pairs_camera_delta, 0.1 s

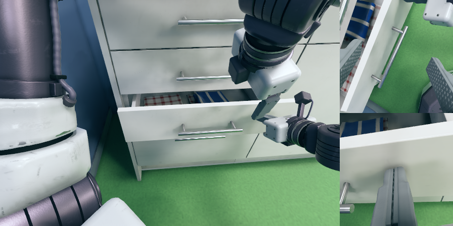R 283 9 531, -20 -25 95, 97 -18 16, 0. L 169 -40 360, 24 37 90, 25 87 -43, 90. Head 40 41. Camera 415, 0 -75 -66

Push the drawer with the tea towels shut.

R: position x=-2 y=-27 z=+28 rotation rx=+5.0 ry=+3.1 rz=+4.8 grip=+1 | L: position x=+0 y=+0 z=+0 | head pan=-0.1 tilt=+0.1
